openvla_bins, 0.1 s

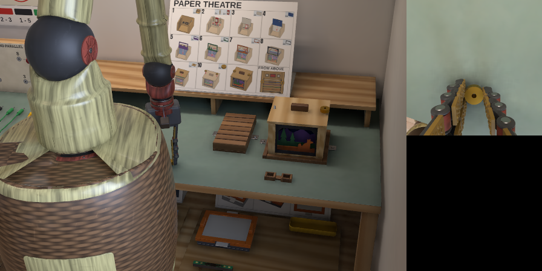R -102 67 1591, 5 85 52, 98 -14 12, 23. Base. Camera 1708, -5 -85 -52

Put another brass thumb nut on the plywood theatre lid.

129 127 128 129 126 127 1 128 128 128
